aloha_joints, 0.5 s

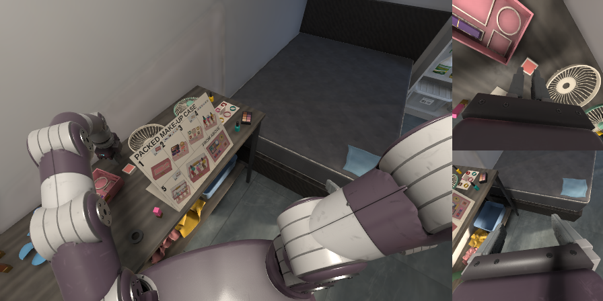R joints 93 -11 26 143 88 47 29, 212 -425 262, 71 -27 -65, -35 -94 0, 94. L joints 13 55 9 64 -5 46 -111, 593 324 113, 10 9 -99, 97 -21 8, 20. Torso joints 720. Base. Head -12 51. Camera 16 -16 789, 61 -13 -78, -22 -98 0
[0.222, 0.953, 0.163, 1.112, -0.089, 0.801, -1.942, 0.21, 1.620, -0.201, 0.450, 2.503, 1.534, 0.815, 0.514, 1.00, 0.720, 0.000, 0.000, 0.000, -0.217, 0.899]

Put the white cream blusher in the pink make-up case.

[0.167, 0.993, 0.148, 1.069, -0.172, 0.807, -2.268, 0.21, 1.622, -0.200, 0.450, 2.503, 1.533, 0.816, 0.514, 1.00, 0.720, 0.000, 0.000, -0.001, -0.217, 0.899]
